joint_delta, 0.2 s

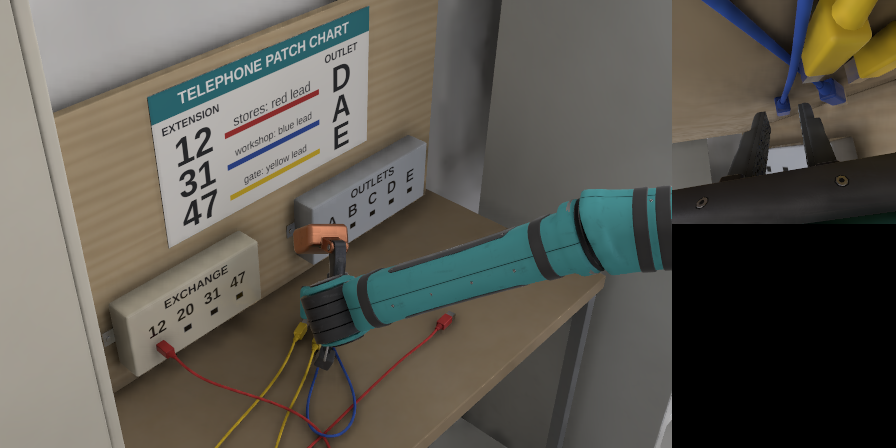R joints -37 10 112 -66 58 110, 720 283 25, 67 -47 -58, 57 82 0, 28. Camera -180 904 955, 67 -46 -58, -57 -82 0

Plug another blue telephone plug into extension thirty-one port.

R506506503492490505500
